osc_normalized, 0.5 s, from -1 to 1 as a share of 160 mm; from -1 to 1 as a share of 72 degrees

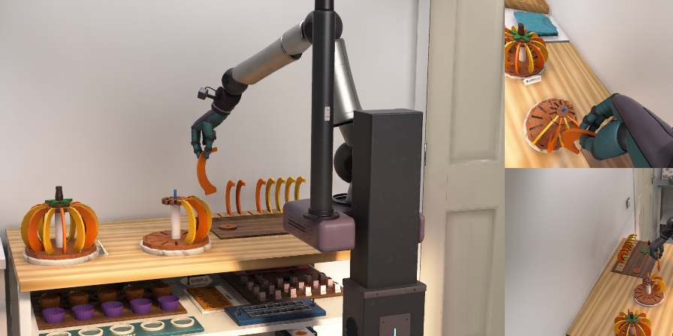R 468 286 281, -12 4 -99, 88 46 -9, 3, tips 14 36 124, 24 55 125, 6 54 125, -10 41 61, -21 40 56. Base. Camera -1805 968 637, 93 -34 -17, -34 -94 0

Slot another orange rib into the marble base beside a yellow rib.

[-0.345, 0.430, 0.010, 0.034, -0.052, 0.439, 1.00, 0.000, 0.000, 0.000, 0.000, 0.000, 0.000, 0.000, 0.000, 0.000, 0.000, 0.000, 0.000, 0.000, 0.000, 0.000, 0.000, 0.000, 0.000]
